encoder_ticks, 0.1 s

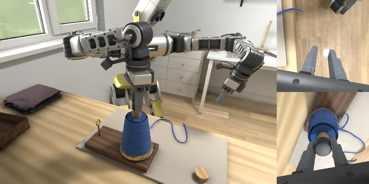R joints 105 30 -87 67 98 -104 -48, 540 -199 214, 0 0 -100, -100 7 0, 31. L joints 101 43 -98 82 116 -96 71, 458 213 122, -28 -18 -94, -53 85 0, 23. Torso joints 275. Base. Camera 974 -346 495, -84 29 -46, 32 95 2
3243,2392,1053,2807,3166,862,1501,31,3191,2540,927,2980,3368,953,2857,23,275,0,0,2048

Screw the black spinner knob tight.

3245,2393,1048,2808,3169,865,1814,15,3191,2540,927,2980,3368,953,2857,23,275,0,0,2048
